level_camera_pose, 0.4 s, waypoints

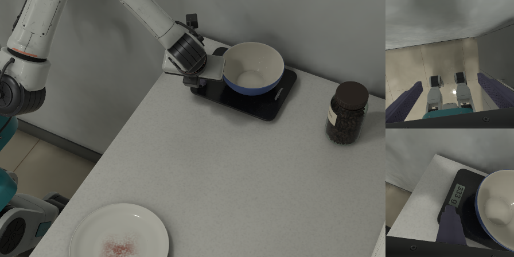R -8 1142 1021, 11 86 49, 98 0 -22, 0. L -400 983 1211, 0 100 0, 89 0 -46, 128. Camera 1177, -2 79 61, 100 3 0
R498786505511586549598500478000 L400746553500600500589500454128

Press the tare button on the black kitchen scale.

R497771500511587549598500478037
